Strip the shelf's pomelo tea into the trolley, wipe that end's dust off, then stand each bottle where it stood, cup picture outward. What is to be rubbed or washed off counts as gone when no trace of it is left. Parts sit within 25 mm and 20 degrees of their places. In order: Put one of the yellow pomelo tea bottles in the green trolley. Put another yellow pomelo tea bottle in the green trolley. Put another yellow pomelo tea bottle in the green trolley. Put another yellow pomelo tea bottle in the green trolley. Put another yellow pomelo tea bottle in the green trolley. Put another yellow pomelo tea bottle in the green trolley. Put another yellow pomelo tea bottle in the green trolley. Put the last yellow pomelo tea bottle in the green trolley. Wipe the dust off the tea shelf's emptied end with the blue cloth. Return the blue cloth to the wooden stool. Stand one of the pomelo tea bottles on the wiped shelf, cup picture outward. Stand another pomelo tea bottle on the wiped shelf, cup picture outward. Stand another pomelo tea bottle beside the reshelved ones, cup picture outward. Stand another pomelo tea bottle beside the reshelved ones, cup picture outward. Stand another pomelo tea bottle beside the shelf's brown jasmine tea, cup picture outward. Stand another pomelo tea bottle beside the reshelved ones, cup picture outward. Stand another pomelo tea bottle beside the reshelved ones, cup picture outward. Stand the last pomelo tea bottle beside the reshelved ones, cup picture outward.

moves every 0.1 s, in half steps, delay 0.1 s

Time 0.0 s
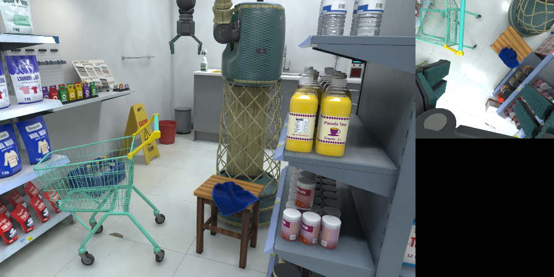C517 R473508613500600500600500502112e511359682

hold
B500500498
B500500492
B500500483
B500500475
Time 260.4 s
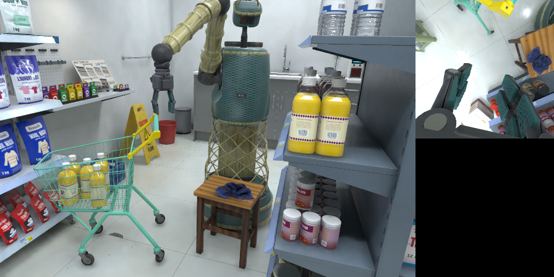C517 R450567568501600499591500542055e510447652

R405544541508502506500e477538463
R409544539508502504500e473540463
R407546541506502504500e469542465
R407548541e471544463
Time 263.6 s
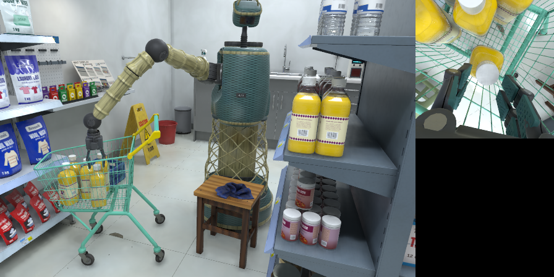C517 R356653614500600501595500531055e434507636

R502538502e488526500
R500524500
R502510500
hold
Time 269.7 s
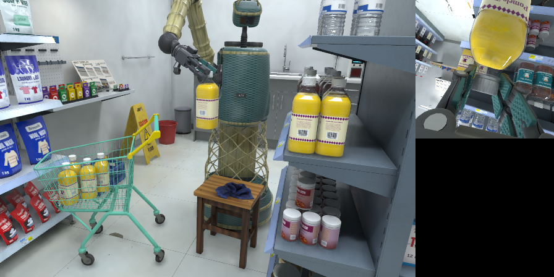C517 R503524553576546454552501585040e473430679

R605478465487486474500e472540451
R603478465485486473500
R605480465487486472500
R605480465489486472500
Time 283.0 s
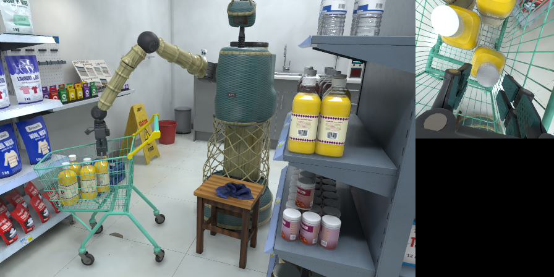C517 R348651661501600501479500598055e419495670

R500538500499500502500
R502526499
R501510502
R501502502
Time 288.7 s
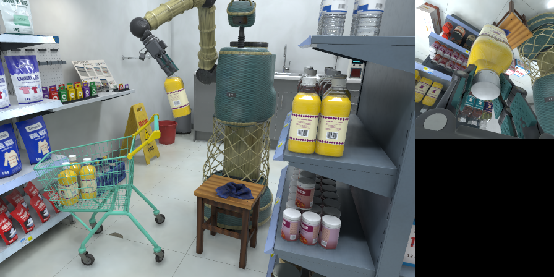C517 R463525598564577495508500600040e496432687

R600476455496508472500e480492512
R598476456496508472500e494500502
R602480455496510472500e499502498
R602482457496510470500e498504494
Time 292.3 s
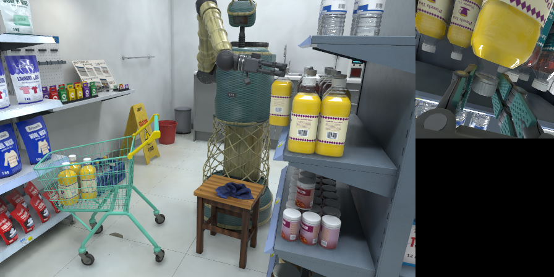C517 R577520552595514473527502596039e495450666

R589496471e504540463
R589496471e510544462
R592498472e505550459
R587494471e510552460
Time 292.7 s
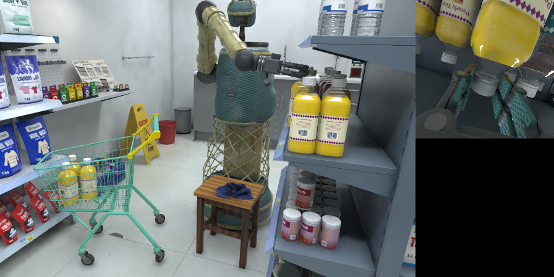C517 R595521546595514474526502596039e497458660

R584496472e514554461
R576496476e524548468
R567494481e523544473
R552498485e516538477
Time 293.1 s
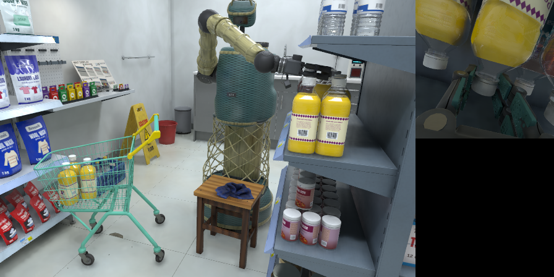C517 R613521539595514474526502596039e501469652

R537502490e509534479
R524506495e499530482
R512506499e490524486
R504508501e489518489
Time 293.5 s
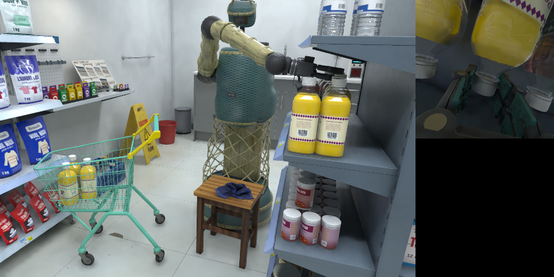C517 R623522536595514473527502596039e504476647

Re493512491
hold
hold
R504512499501500502515
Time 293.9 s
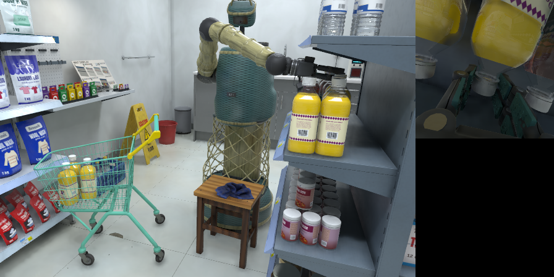C517 R623522536595513473527502596039e502478646

hold
R501510498502500501500
hold
hold
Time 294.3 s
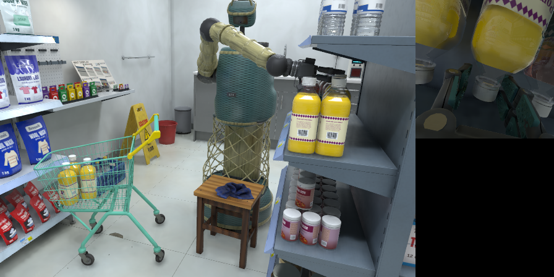C517 R623524536595514473527502596055e503478646

hold
R498500501
R489498505
R476494509
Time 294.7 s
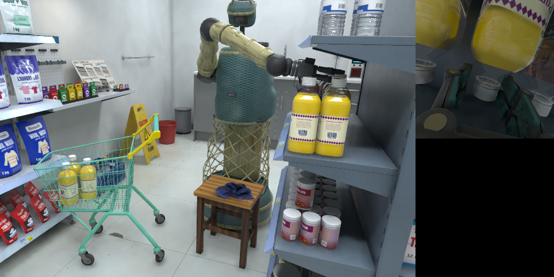C517 R623523536595514473527502596055e503478646

R454490513e455484510
R433490521502500499500e438476515
R413490529e421470522
R400492534e414468528
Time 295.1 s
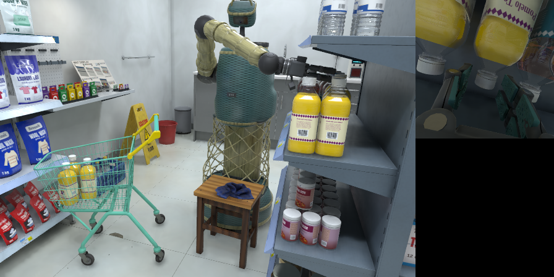C517 R611522540595514473527501596055e489472650

R396494536e414470533
R396496536502498501500e419472535
R396500535503498503500e426470539
R394506536502498508500e434464546
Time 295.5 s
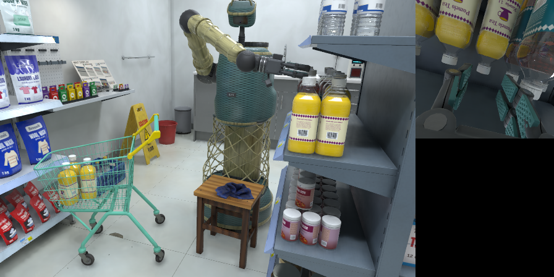C517 R591520547595514473528500596055e474467656

R394514538504500515500e454450552
R396522537506502523500e479438558
R401528538510502528500e500434560
R400532536511502532500e514434558
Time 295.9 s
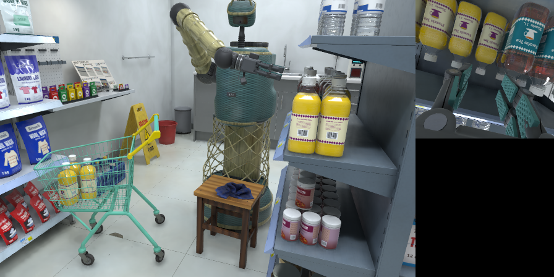C517 R565524556592527472529500596055e463454670

R400534534512502534500e522436556
R398532535512504534500
R398534535511506532500
R400536536511506532500e538452546
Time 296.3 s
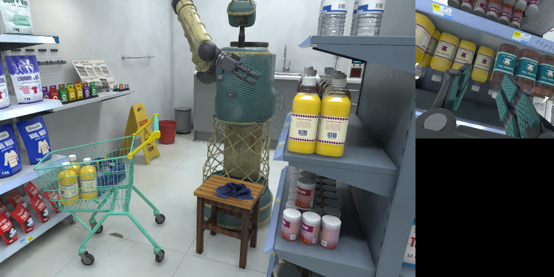C517 R543531563582549472532500595055e467442681

R400536534511508532500e540458539
R397536533511510532500e545462533
R399534532513510532500e549468528
R398536531515510531500e553476520
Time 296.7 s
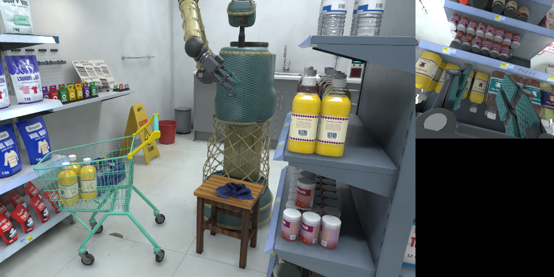C517 R523538570570566472537500593055e472435688

R398538531515512531500e554480514
R398538529515514531500e555484510
R396536529514516529500e556490501
R396538529516518529500e557496495
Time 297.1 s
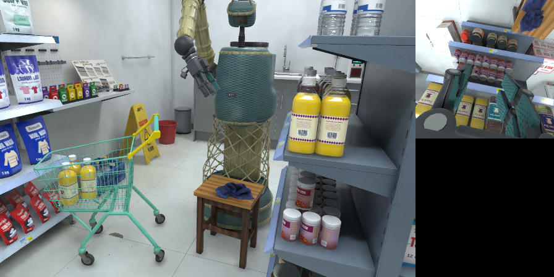C517 R498547578549583474547500588055e484431691

R396540529516518527500e554502487
R397540527516520527500e552508479
R397538525518522526500e550514471
R397540525519524524500e548522464
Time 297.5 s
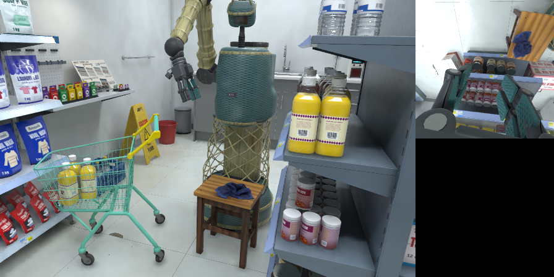C517 R478554583532592478558500582055e491431689

R396540523519528522500e538528458
R396540521519530522500e516528460
R398540522518528520500e497530461
R399542524517528516500e496536457
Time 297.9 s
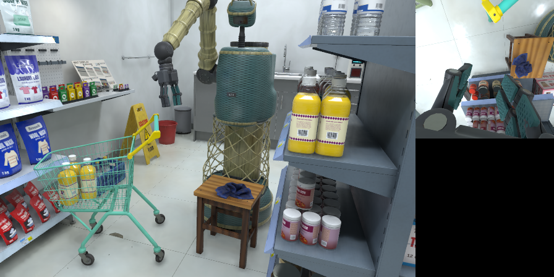C517 R453564589512599488575499567055e495438680

R399544524516526512500e495540454
R399544526514524513500e494544450
R398544529513524511500e492546450
R400542530510522507500e479546456
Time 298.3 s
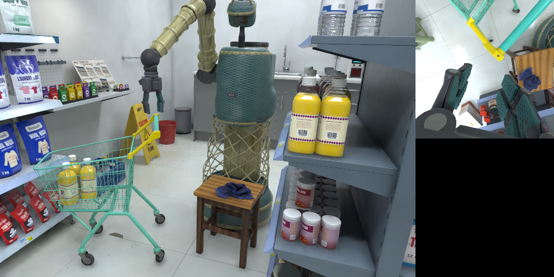C517 R434572594503600497585499553055e493444672

R401544532508520506500e463542465
R401544532508518506500e454540469
R403544533508518506500e447540473
R404544535505518505500e445542474
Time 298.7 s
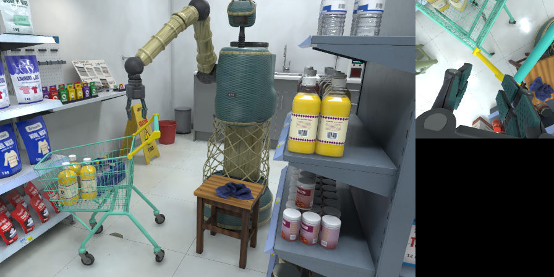C517 R410583602499600504593499538055e482455663

R404544535503516503500e453548472
R404544537502514501500e463556465
R404546537502514501500
R406546537501512502500e448554477
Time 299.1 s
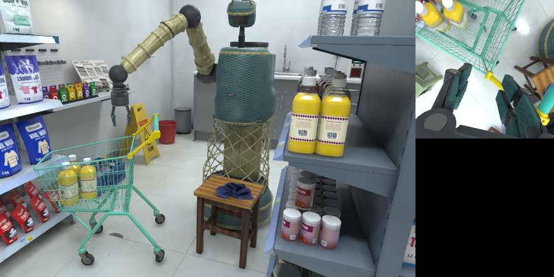C517 R391591609499600507596499528055e474464658

R405546539499512502500e447554482
R407544540499512502500e440552488
R409544540498510501500e442556487
R409546538496510501500
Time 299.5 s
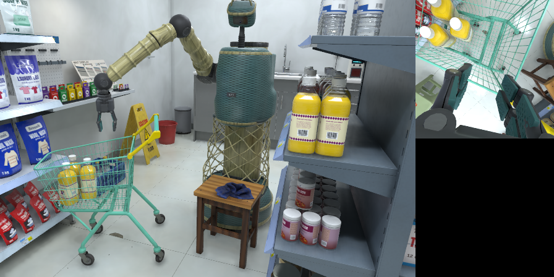C517 R371602617500600507598499518055e461475655

R409546538494510502500
R408546542494508502500
R412552541494508502500e415544522
R420562535494508502500e417550523
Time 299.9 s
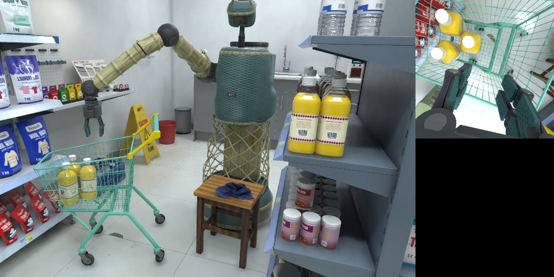C517 R348613627500600504599499511055e440489657

R435576529494506502500e428558518
R449588525496504501500e437566513
R467588515e448566508
R483580507498502501500
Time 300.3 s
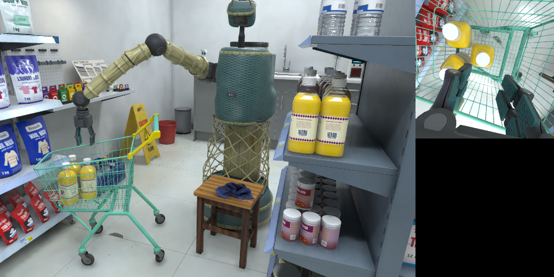C517 R335628633501600501600499507055e429500659

R494556502
R500532500
R504514499
hold
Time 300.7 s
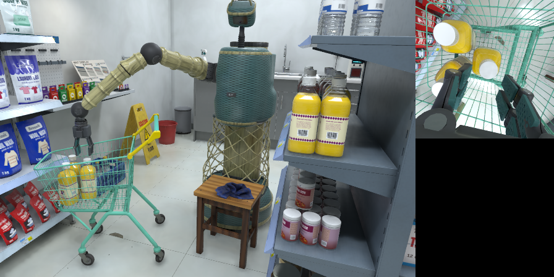C517 R333641634501600501600499506055e424509660

hold
hold
R501498498
hold
R502506499500496500500
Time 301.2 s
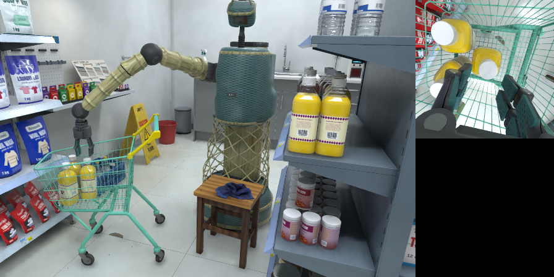C517 R333642634501600500600499506055e424510659

R504518501500492500500
R507536502500490500500
R506548500500490500500e487526504
R504552501
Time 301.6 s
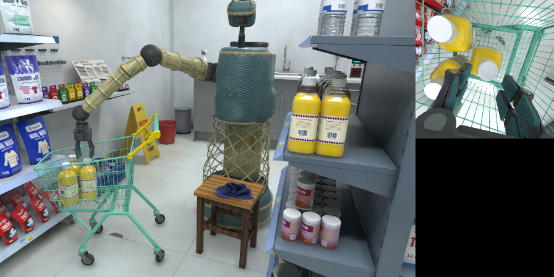C517 R334648634501600501599499512055e423514659

R502550499499496502500
R502540499
R501524502500500500500
R499512502
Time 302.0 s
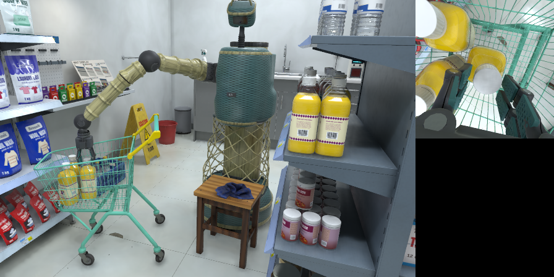C517 R334658634500600500599500514055e421521659

hold
hold
R502496499
hold
